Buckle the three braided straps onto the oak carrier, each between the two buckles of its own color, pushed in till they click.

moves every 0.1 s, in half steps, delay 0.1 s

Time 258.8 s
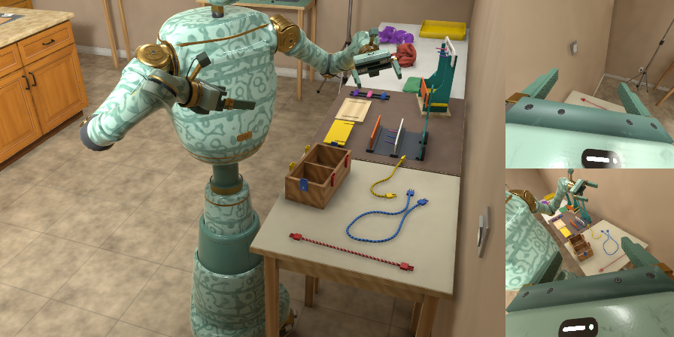C533 R489628536571537559564500423110e398649534 L591649606502519402402520502110e569678717

L504514439464506544500e503522470
L516526436464498551500e502524466
L530542434468490555500e500526462
L540566432473482559500e501524460
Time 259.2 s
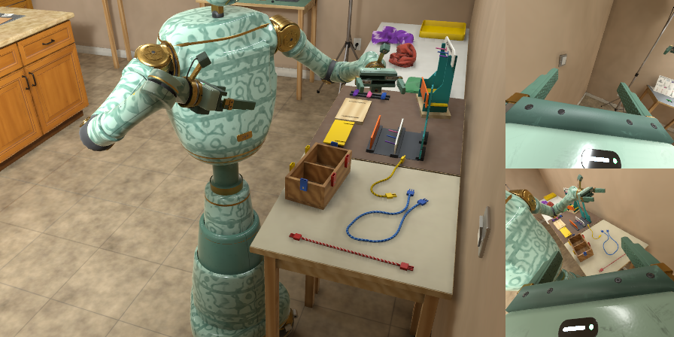C533 R489628536571538559564500423110e398649534 L592653593496495400401491505110e570682711

L548594434482474561500e502522458
L550628440495466560500
L546658450507460557500e502516458
L534676464519458549500e502514461
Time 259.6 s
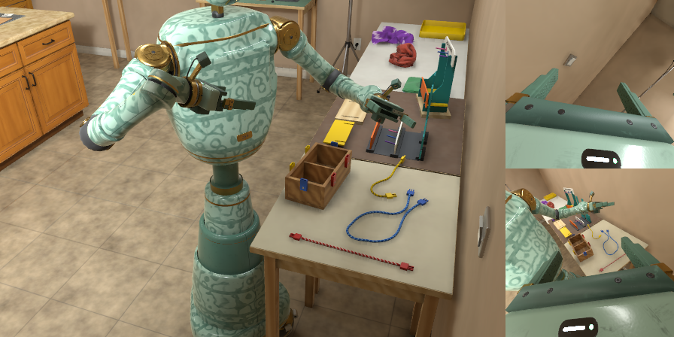C533 R489628536571538559564500423110e398649534 L601671580517485403413451492110e570687701

L523694481529458543500e504510462
L512690500537462533500e509504466
L502682515542466526500e508502467
L496662528543470520500e507502470
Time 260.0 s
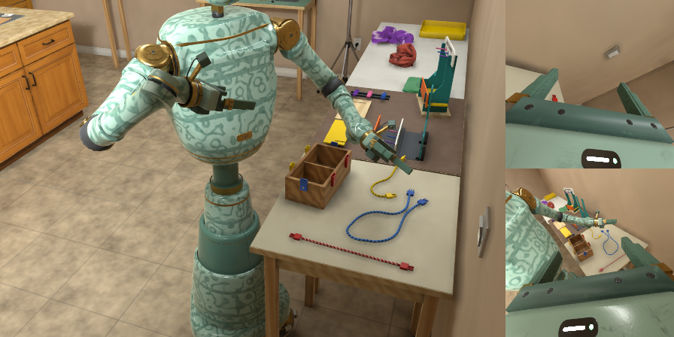C533 R489628536571538559564500423110e398649534 L607708575546511412438432460110e570690693

L492638536541474512500e506502475
L490606537536480508500e506502480
L491578531528486506500e504500483
L495548522518492503500e503500489
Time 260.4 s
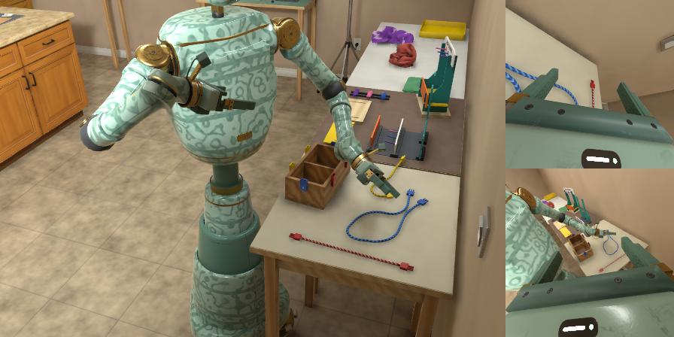C533 R489628536571537559564500423110e398649534 L606737581558538428455442432110e570691688

L497522511
hold
L500500500501500502500
hold
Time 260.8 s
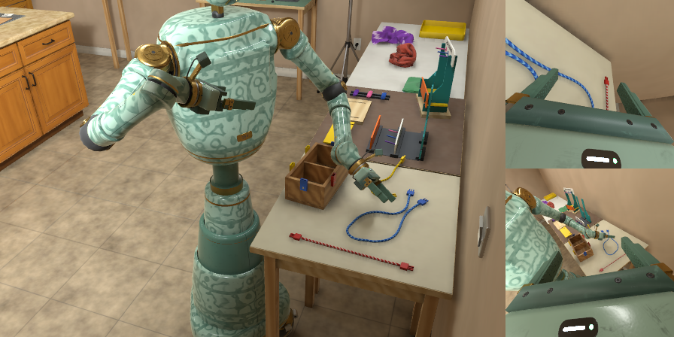C533 R489628536571537559564500423110e398649534 L605744584560544434458447426110e571691687

L500498500500500500490
L500498507504496500500
L499498517510492501470
L502500534518484503500
